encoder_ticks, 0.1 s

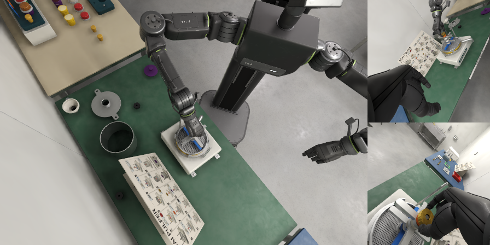R joints 109 65 -120 116 97 -38 -9, 478 -201 979, 0 0 -100, 59 81 0, 17, tips 11 18 104, 15 57 105, 5 38 53, -8 35 48, -18 35 43. L joints 83 71 -66 113 106 -72 -19, 463 239 1102, 0 0 -100, -50 87 0, 22, tips 12 -15 104, 12 -63 105, 5 -36 62, -8 -34 55, -18 -33 50. Torso joints 734. Base. Camera 789 -224 1844, -36 -4 -93, -29 95 7
3291,2787,678,3364,3152,1614,1946,17,11,18,104,15,57,105,5,38,53,-8,35,48,-18,35,43,2996,2857,1297,3328,3256,1233,1837,22,12,-15,104,12,-63,105,5,-36,62,-8,-34,55,-18,-33,50,734,0,0,2048

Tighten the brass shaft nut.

3300,2783,668,3367,3142,1618,1969,2,18,50,92,18,26,91,5,38,53,-8,35,47,-18,34,44,2995,2857,1297,3328,3256,1233,1837,22,12,-15,104,12,-63,105,5,-36,62,-8,-34,55,-18,-33,50,734,0,0,2048
